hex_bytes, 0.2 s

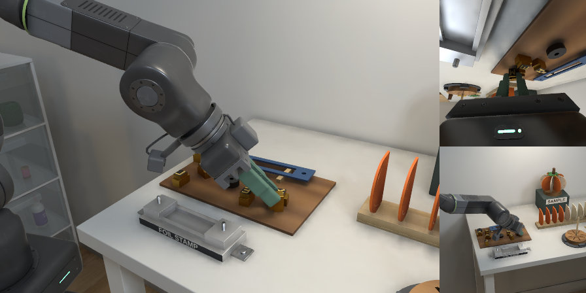R 59 308 482, 64 77 1, -2 0 100, 15. Camera 1144, -2 43 90, 100 4 0

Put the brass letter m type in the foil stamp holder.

7AA7FF7A8800800800FFF
